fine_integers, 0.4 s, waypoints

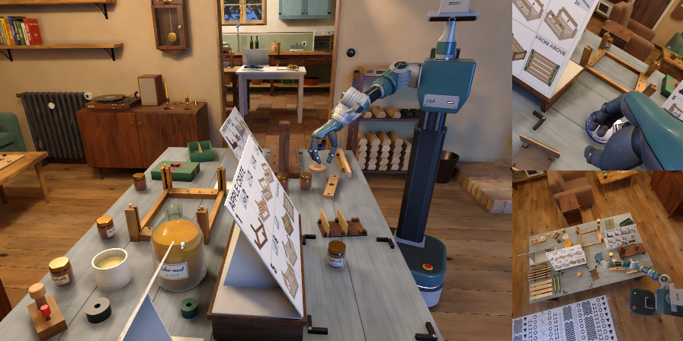R 724 -307 224, 23 13 -97, 50 -86 0, 20, tips 15 30 124, 24 64 126, 6 64 125, -10 40 66, -21 39 60. Base. Camera 1786 -5 656, -81 -43 -40, -46 89 -1
72424,-30695,22435,-29458,-7960,-3916,1962,1464,2959,12430,2399,6422,12585,608,6420,12531,-971,4038,6615,-2106,3935,5962,0,0,0

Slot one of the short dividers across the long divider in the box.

75299,-22851,7999,-29401,-8073,-3929,1957,1465,3029,12431,2402,6426,12583,606,6425,12528,-974,4043,6625,-2169,3951,5904,0,0,0
